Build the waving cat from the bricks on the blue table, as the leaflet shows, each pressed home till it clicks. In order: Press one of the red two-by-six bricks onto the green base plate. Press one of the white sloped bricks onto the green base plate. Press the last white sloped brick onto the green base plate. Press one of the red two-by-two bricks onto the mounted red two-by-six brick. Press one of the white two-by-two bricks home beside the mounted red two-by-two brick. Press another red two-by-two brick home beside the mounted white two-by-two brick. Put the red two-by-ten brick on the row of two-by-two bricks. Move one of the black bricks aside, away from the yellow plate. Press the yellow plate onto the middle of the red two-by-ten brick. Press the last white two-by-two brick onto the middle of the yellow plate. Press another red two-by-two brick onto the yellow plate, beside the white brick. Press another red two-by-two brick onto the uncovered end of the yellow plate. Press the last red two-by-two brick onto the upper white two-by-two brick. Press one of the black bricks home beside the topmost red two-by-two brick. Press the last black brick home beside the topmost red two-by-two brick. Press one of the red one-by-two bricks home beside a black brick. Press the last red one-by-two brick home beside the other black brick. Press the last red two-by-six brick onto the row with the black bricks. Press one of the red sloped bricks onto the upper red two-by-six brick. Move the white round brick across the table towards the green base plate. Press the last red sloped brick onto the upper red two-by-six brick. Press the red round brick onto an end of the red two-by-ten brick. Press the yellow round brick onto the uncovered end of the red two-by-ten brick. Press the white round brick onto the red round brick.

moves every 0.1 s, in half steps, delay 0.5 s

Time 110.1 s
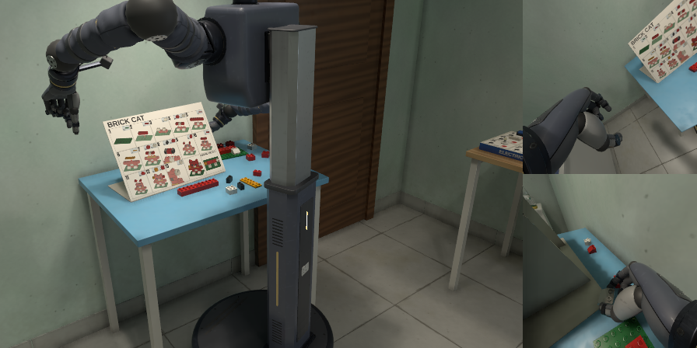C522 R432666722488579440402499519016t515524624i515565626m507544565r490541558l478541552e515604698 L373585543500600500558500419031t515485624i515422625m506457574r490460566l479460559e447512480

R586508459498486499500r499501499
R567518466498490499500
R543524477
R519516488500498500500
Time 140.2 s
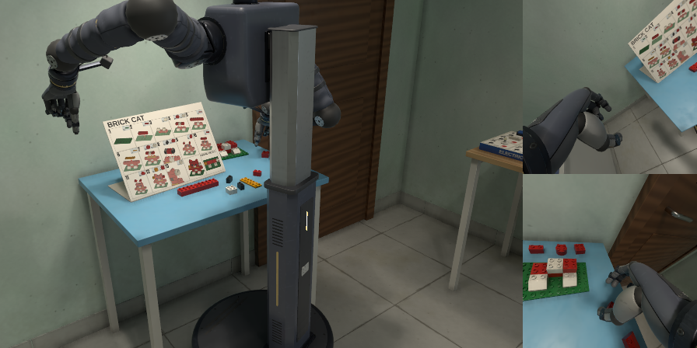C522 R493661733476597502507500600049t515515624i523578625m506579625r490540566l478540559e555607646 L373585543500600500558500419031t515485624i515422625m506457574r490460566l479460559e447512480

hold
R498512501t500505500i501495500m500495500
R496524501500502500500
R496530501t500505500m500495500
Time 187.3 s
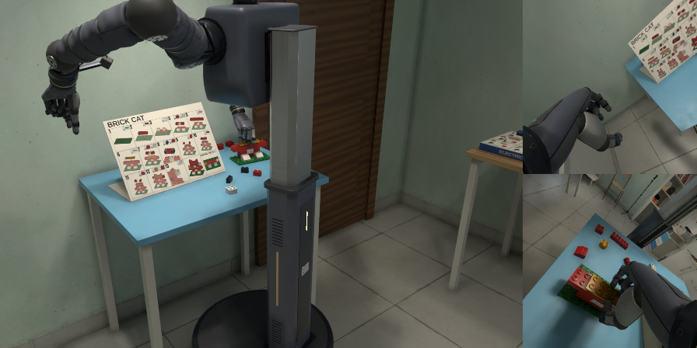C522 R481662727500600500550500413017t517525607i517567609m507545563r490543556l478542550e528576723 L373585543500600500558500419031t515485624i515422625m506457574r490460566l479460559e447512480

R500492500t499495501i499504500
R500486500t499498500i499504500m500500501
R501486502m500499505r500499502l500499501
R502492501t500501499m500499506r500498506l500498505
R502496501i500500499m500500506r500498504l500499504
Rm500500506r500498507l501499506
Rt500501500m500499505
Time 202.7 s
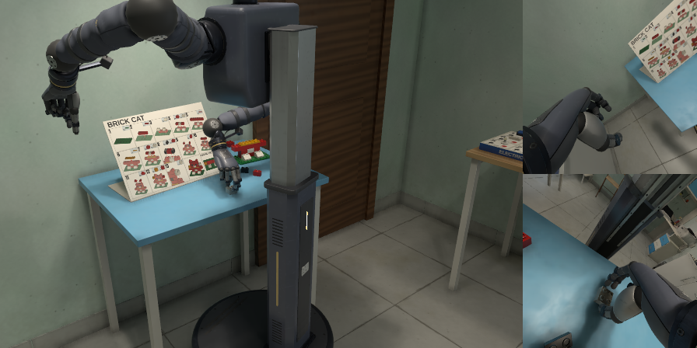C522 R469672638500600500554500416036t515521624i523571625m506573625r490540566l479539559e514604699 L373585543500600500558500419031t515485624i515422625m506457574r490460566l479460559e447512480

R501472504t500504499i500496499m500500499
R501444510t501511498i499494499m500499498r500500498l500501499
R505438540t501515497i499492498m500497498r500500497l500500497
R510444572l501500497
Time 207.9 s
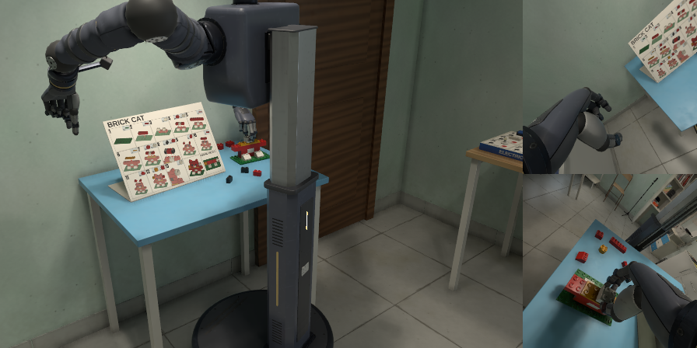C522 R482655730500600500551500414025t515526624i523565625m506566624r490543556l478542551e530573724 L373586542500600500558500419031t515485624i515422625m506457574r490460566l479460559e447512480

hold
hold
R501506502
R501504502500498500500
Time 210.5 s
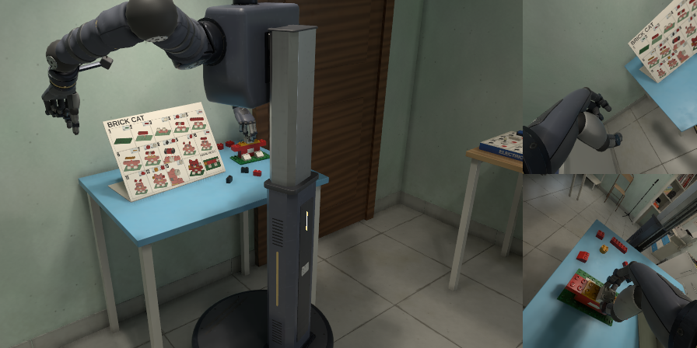C522 R482656730500600500552500414025t515526624i523566626m506566624r490543556l478542551e530573724 L373586543500600500558500419031t515485624i515422625m506457574r490460566l479460559e447513480

Rt500499500i500501500m500501500
R502500501t500498500i500503500m500502500
Rt500497500i500504500m500504500
R502496499t500493500i500508500m500508500r500499502l500499501
R505474495500498500500t500490500i500510500m500511501r500498504l501497503
R513452488500496500500t500493500m500507501r500499503l501498505
R541460468500494500500t500497500r500499506
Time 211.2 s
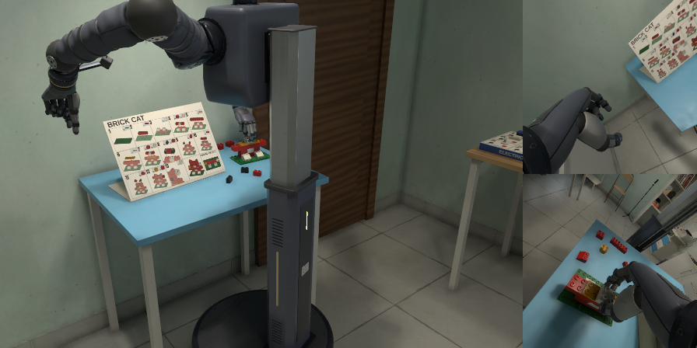C522 R482656730500600500552500414029t515524624i523567626m506567625r490543556l478542551e530573724 L373585543500600500558500419031t515485624i515422625m506457574r490460566l479460559e447513480

R566484448500492500500l500500502
R578500438498492501500t500501500r500499505l500501503
R579506436498492501500r500500502l500500504
R577510436500492500500r500500502
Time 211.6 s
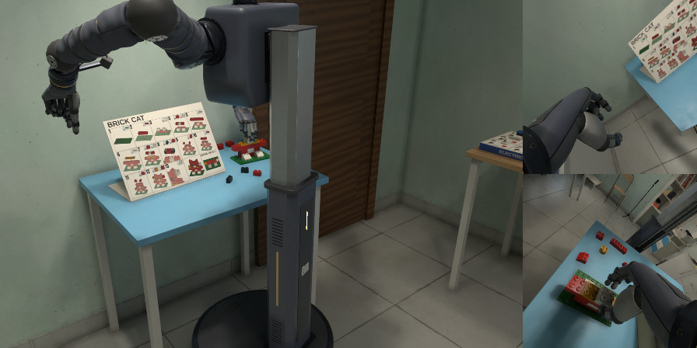C522 R483654730500600500552500415043t515517624i523575626m506575625r490542558l478540552e531572724 L373585543500600500558500419031t515485624i515422625m506457574r490460566l479460559e447513480

R576514437500492500500
R576518437498490501500
R578520438498490501500
R576524439500492500500
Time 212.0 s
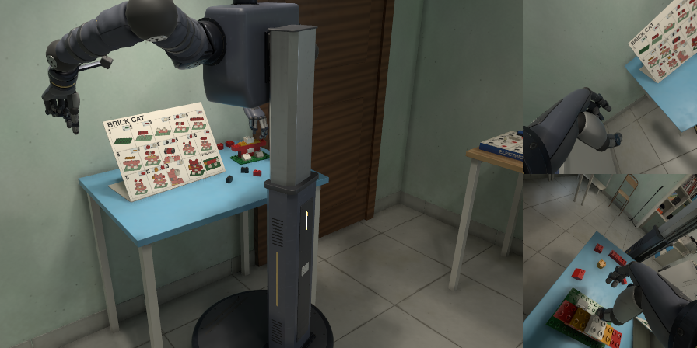C522 R495649720500600500557500418050t515514624i523579626m506579626r490540564l478539556e543563724 L373585543500600500558500419031t515485624i515422625m506457574r490460566l479460559e447513480

R575528441500492500500
R571536442498492499500
R564542448498492499500
R546544464500494500500
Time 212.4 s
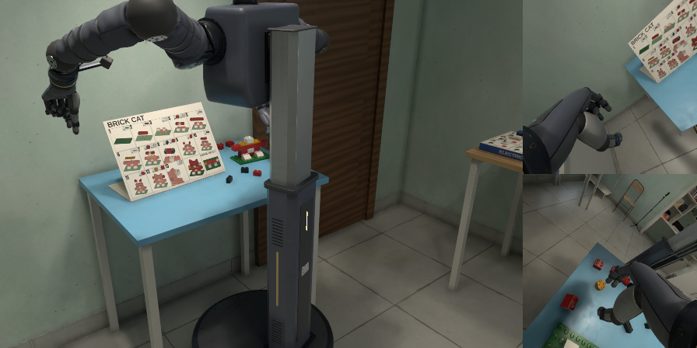C522 R511652706500600501562501422049t515515624i523579626m506579626r490540566l478539560e552553723 L373585543500600500558500419031t515485624i515422625m506457574r490460566l479460559e447513480

R527540478
R511524488
hold
hold
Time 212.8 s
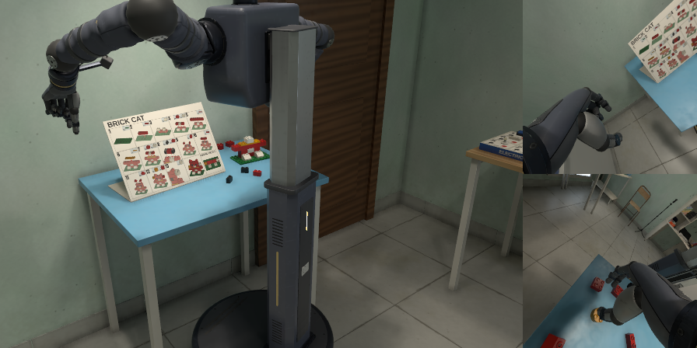C522 R528658693500600500567500426049t515515624i523579626m506579626r490540566l478539560e556550721 L373585543500600500558500419031t515485624i515422625m506457574r490460566l479460559e447513480

hold
R501512502t500505500i500495500m500494500
R501526502
R502530499t500505500i500494500m500494500
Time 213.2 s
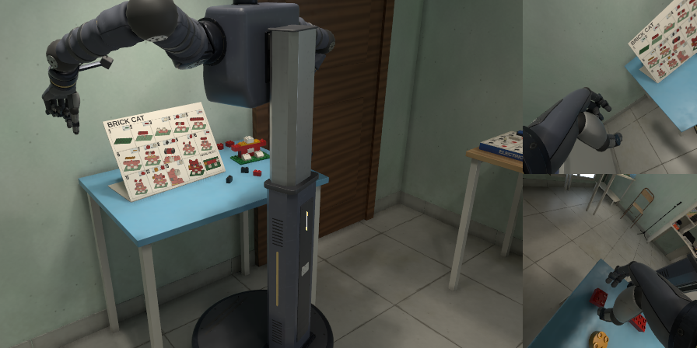C522 R535666687500600500569500428049t515515624i523579626m506579626r490540566l478539560e556554720 L373585543500600500558500419031t515485624i515422625m506457574r490460566l479460559e447513480

R500528500t500504500i500494500m500494500
R501520502t500504500i500494500m500494500
R500512500t500504500i500494500m500494500
R500506500t500504500i500493500m500494500
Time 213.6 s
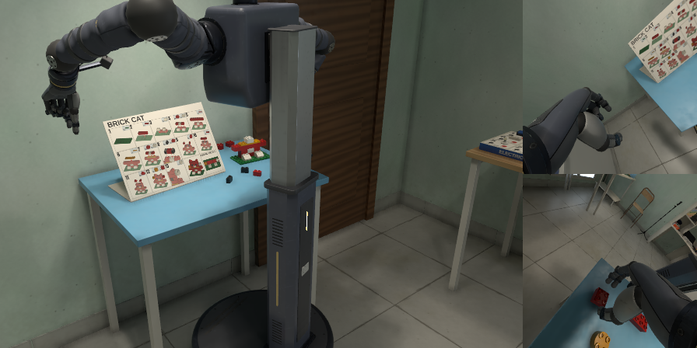C522 R535668687500600500569500428044t515517624i523577626m506576626r490540566l478539560e556555720 L373585543500600500558500419031t515485624i515422625m506457574r490460566l479460559e447513480

Rt500500499i500493500m500497500
Rt500502499i500498499m500498499
R500496500t500508499i500498499m500497499r500500499l501500499
R499472502t501514498i500497498m500496498r500500497l501500497
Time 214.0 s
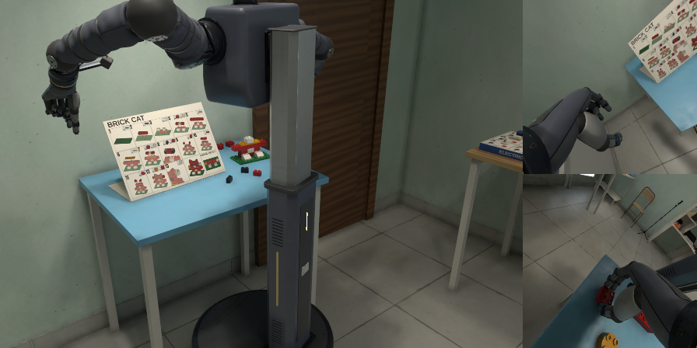C522 R535673687500600500569500428032t515522624i523569626m506568626r490540566l478539560e556560719 L373585543500600500558500419031t515485624i515422625m506457574r490460566l479460559e447513480

R495446505t501514498i499495499m500495498
R477432523500504500500t501513497i499493498m500493497r500500497l501500497
R458432543500508500500r500500497l501500498
R444442558500508500500l500500498
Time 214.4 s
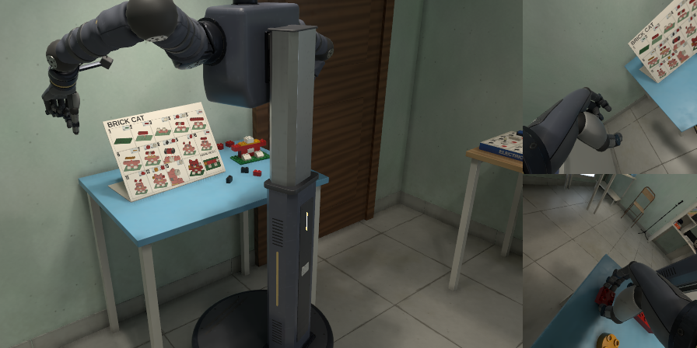C522 R535673687500600500569500428029t515521624i524565626m506565626r490540566l478539560e555561719 L373585543500600500558500419031t515485624i515422625m506457574r490460566l479460559e447513480

R437452564498508499500r500500497l500500498
R434460569498508501500
R432466569500510500500m500494498r500501497l500501498
R432470569502510499500
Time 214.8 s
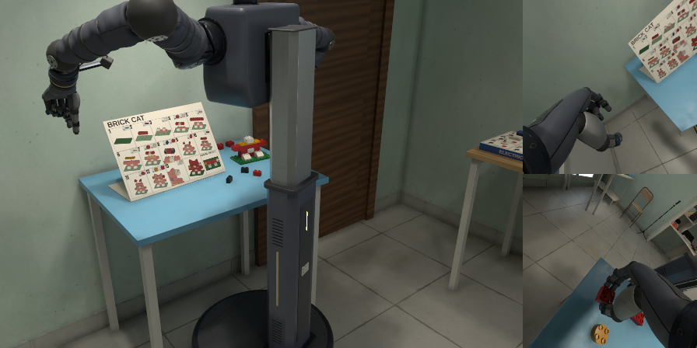C522 R532662691500600500568500426027t515524624i523566626m506566625r490540563l479539556e556552720 L373585543500600500558500419031t515485624i515422625m506457574r490460566l479460559e447513480

R431476572502508499500
R431480572500508500500r500501498l500501498e465536510
R431484572500508500500e459540510
R431490572500508500500e451544510
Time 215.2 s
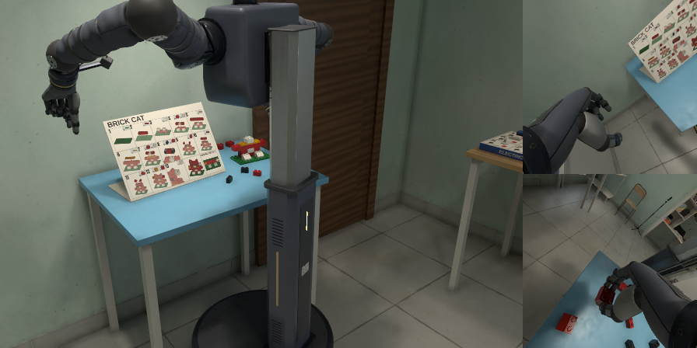C522 R518651705500600500563500422027t515524624i524566625m506565625r490540560l479539554e555548722 L373585543500600500558500419031t515485624i515422625m506457574r490460566l479460559e447513480

R434498567500508500500r499501499l500501499
R448510552
R466518533502502499500
R484514517
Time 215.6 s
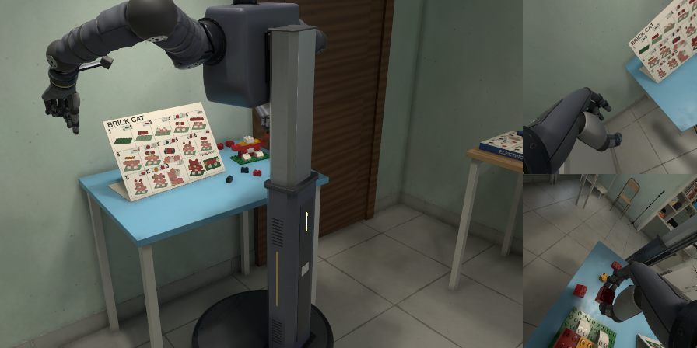C522 R503646721500600500557500418027t515524624i524566625m507566625r490541557l478541552e550555724 L373585543500600500558500419031t515485624i515422625m506457574r490460566l479460559e447513480

hold
hold
hold
R503510497t502517496i499492498m499492497l500500501
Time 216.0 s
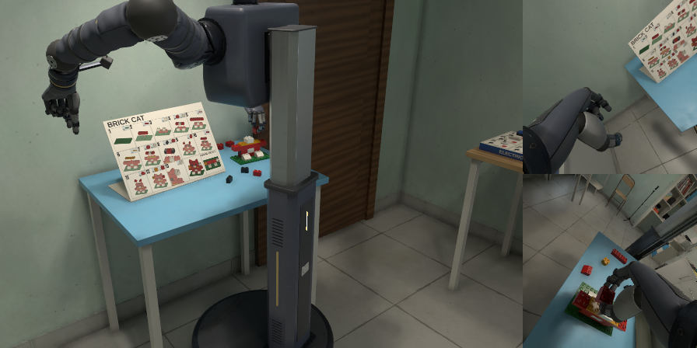C522 R490647733500600499554499416027t515524624i524566625m507566625r490542556l478542551e539564725 L373585543500600500558500419031t515485624i515422625m506457574r490460566l479460559e447513480

R503520497501498502500t503528491i498486496m499486495r500500501l501499501
R501524498t505538485i498481493m499482492
R499522498m499482492l501500500
R499520498i497480493m499481492r500501499
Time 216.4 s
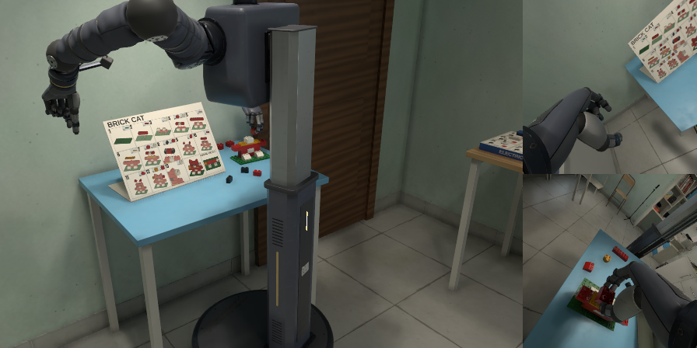C522 R489648735500600500554500416027t515524624i524566625m507566625r490542556l478542551e536567725 L373585543500600500558500419031t515485624i515422625m506457574r490460566l479460559e447513480

R498516499
R498512499t504538484
R499508498
hold
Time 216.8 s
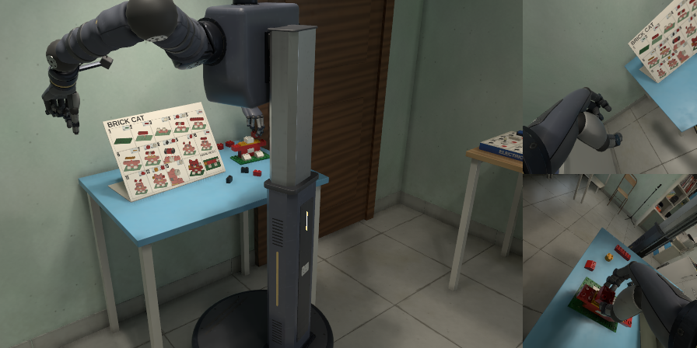C522 R490652734499600500554500416026t515525624i524565625m506565625r490542557l478541552e536568725 L373585543500600500558500419031t515485624i515422625m506457574r490460566l479460559e447513480

hold
R499504498499496498500
R498504499499492498500
R498504501500492500500
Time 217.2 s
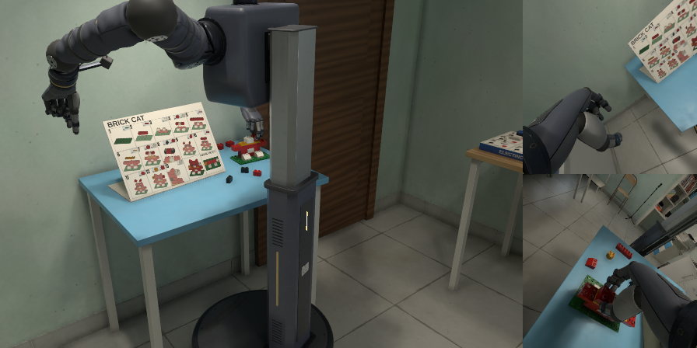C522 R489655734499600500554500416025t516525624i523565625m506564625r490543556l478542551e534570724 L373585543500600500558500419031t515485624i515422625m506457574r490460566l479460559e447513480

R499504502
R501502502
R502502499
R502508499
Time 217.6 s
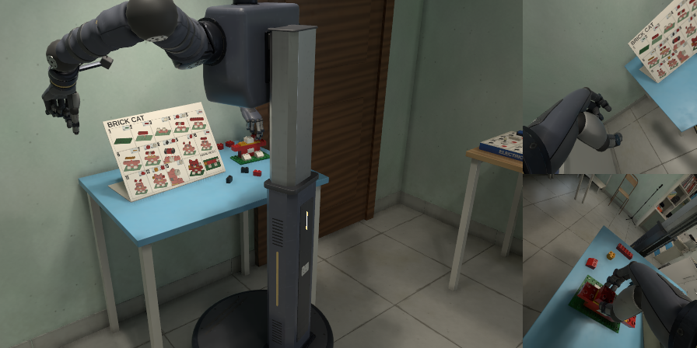C522 R489655734500600500556500417025t516525624i523565626m506564625r490543556l478542551e534570724 L373585543500600500558500419031t515485624i515422625m506457574r490460566l479460559e447513480

R500514500
R500520500
R500522500
R500522500t502537485m500482492
hold
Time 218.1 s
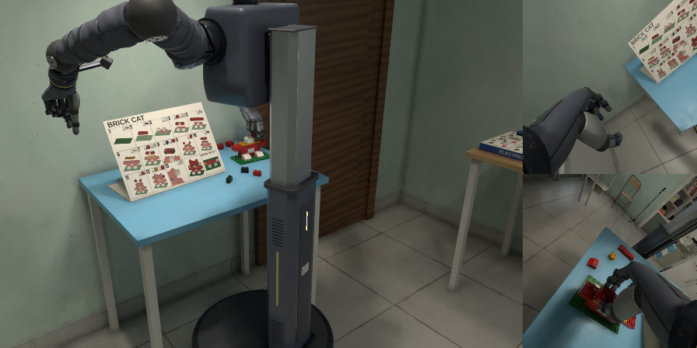C522 R489655734500600500558500419025t516525624i523565626m506564626r490543556l478542551e534570724 L373585543500600500558500419031t515485624i515422625m506457574r490460566l479460559e447513480

R500514500
R500508500
R500506500
R500504500
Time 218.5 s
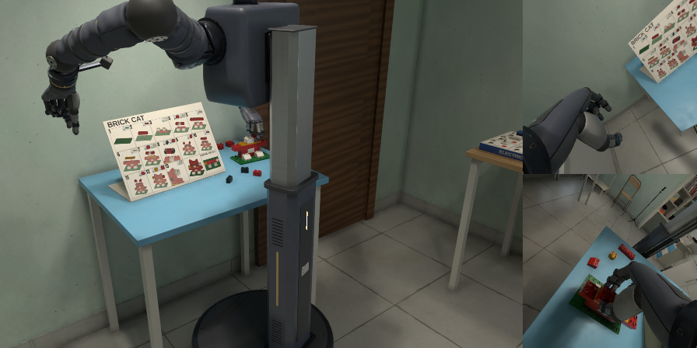C522 R489656734500600500558500418025t516525624i523565625m506564625r490543556l478542551e533571724 L373586543500600500558500419031t515485624i515422625m506457574r490460566l479460559e447513480

hold
R500504500
hold
hold
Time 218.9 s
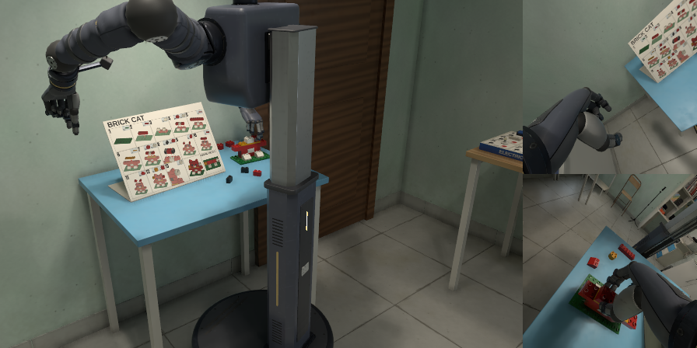C522 R489656734500600500558500418025t516525624i523565625m507564625r490543556l478542551e533571724 L373586543500600500558500419031t515485624i515422625m506457574r490460566l479460559e447513480

R500502500t501520494i499490497m499490496
Rt501500500i500499500m500499500
Rt500499500i500501500m500501500
R500500500t500498500i500503500m500503500
Rt500497500i500504500m500504500
R501496502500502500500t499494500i500508500m500509500r500499502l500499501
R500480500500506500500t499491500i500510500m500512500r500500504l500500503
R500464500499512498500t499494500m500509500r500499504l500499503
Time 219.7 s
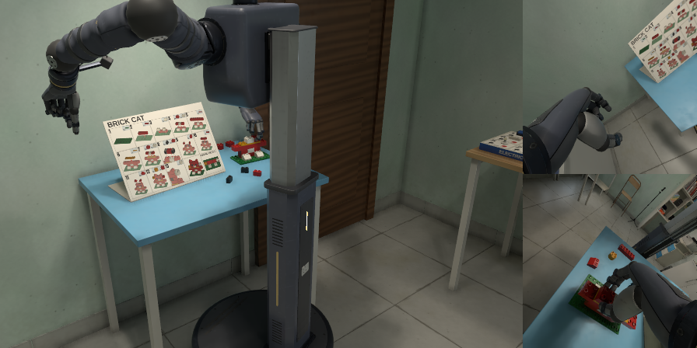C522 R489656734500600500558500418027t516524624i523566626m506565625r490543556l478542551e533571724 L373585543500600500558500419031t515485624i515422625m506457574r490460566l479460559e447513480

R499468498501524498500t499498500r500497504l501497504
R496482499501534498500r500497504l501498505
R491490498501538498500r500498504
R485490500501538498500r500500502
